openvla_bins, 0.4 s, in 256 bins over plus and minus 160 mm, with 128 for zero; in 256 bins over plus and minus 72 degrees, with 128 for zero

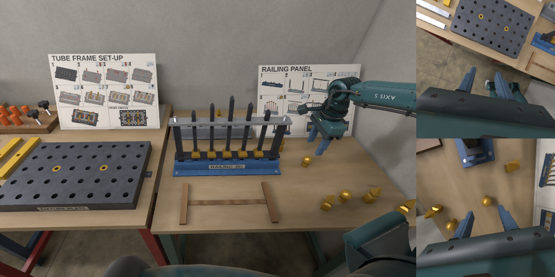R 365 23 661, -2 75 66, -2 -66 75, 54. L -377 72 273, -7 47 88, 98 -13 14, 43. Base. Head -21 42. Camera 568, 0 -74 -67

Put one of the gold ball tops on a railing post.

128 142 141 128 129 127 125 128 128 128 128 128 128 99 128 128 128 128 128
